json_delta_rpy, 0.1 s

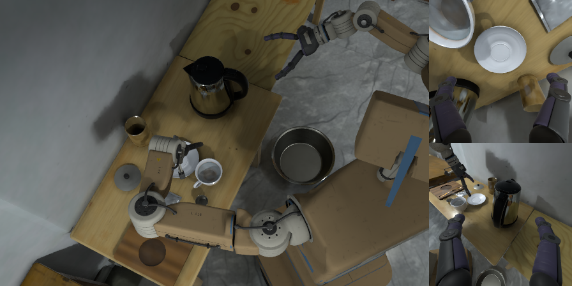R 556 -18 269, 22 88 -42, 97 -24 0, 126, tips 0 -74 146, 0 74 147. L 457 394 109, 34 -4 -94, 10 99 0, 126, tips 0 89 137, 0 -87 138. Base. Camera -113 408 1513, 36 -10 -93, -42 -90 -7

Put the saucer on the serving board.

{"left": {"position": {"x": 0.6, "y": -0.1, "z": -5.2}}}
